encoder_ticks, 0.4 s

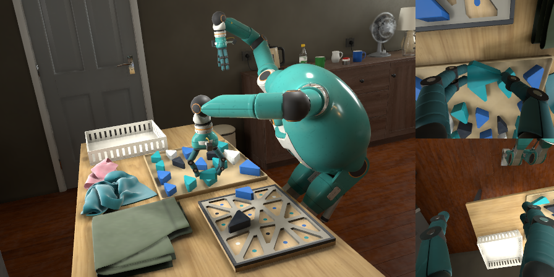R joints 84 130 -14 108 -45 116 120, 299 -400 1093, 0 0 -100, 0 100 0, 126, tips 0 -75 146, 12 74 147, -12 74 147. L joints 115 90 -79 103 -79 87 40, 519 335 841, 1 0 -100, 100 0 1, 56, tips 0 37 145, 12 -36 146, -12 -37 146. Torso joints 319. Base. Camera 658 1480 1361, -12 -94 -33, -98 16 -9
3004,3532,1884,3281,1541,3366,3412,126,0,-75,146,12,74,147,-12,74,147,3362,3068,1152,3218,1152,3037,2499,56,0,37,145,12,-36,146,-12,-37,146,319,0,0,2048

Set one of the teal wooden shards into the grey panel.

3004,3532,1885,3282,1541,3366,3413,126,0,-75,146,12,74,147,-12,74,147,3296,3219,1177,3253,1166,3020,1963,41,0,27,143,12,-29,146,-12,-29,145,319,0,0,2048
